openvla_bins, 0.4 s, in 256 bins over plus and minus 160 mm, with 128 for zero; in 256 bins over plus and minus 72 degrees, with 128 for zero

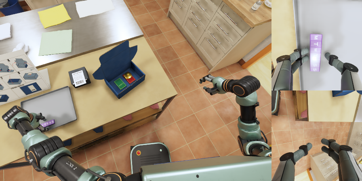R 398 -33 766, -20 -7 98, -39 -91 -14, 24, tips 0 -21 145, 12 20 147, -12 20 146. L -589 217 855, -1 42 91, -39 -84 38, 42, tips 0 30 145, 12 -29 146, -12 -29 147. Base. Camera 1780, 2 -41 -91

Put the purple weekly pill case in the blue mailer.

128 128 128 128 128 128 49 128 128 128 128 128 128 128 128 128 129 128 128 128 128 128 52 128 118 128 128 138 128 128 138 128 128 128 128
